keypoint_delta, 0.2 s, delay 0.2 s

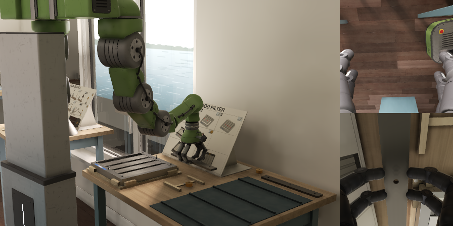R 91 577 1774, 0 100 1, -80 0 -59, 28, tips 19 -22 130, 18 22 130, -18 22 129, -18 -22 130. L -563 478 1988, 0 100 0, 55 0 -84, 126, tips 18 74 147, 18 -74 147, -18 -74 147, -18 74 147. Base. Camera 626, 0 20 98, 100 0 0

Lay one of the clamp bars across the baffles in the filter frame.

R411478491488501489511500506t500513494i500479488m500479488r500521488 L499500500501500499501500499 B500500500
